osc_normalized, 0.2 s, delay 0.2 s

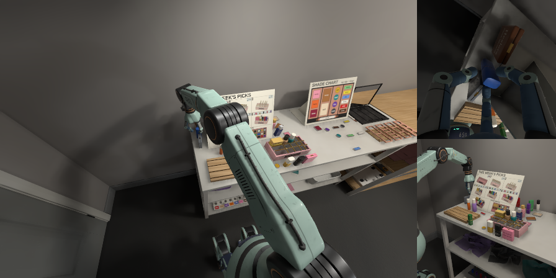R 640 116 78, -1 -14 -99, -3 -99 14, 40, tips 0 -28 146, 24 14 146, -24 14 147. Base. Camera 48 191 693, 62 -16 -77, -25 -97 0

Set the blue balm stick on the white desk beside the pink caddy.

[0.000, 0.000, 0.000, 0.000, 0.000, 0.000, 0.54, 0.000, 0.023, -0.006, -0.007, 0.002, 0.003, 0.000, 0.000, 0.000, 0.000, 0.000, 0.000]
